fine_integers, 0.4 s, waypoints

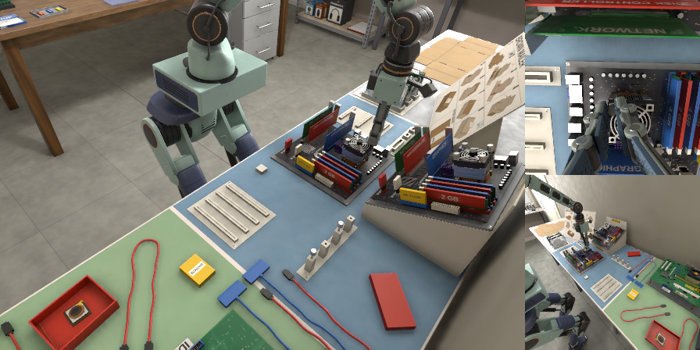R 504 135 97, 0 1 -100, 28 -96 -1, 10. Base. Camera 771 -612 630, -47 55 -69, 73 68 5
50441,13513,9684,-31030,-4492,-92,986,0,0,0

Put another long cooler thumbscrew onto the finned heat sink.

50429,13501,9790,-30207,-8384,-78,2486,-1,21,1
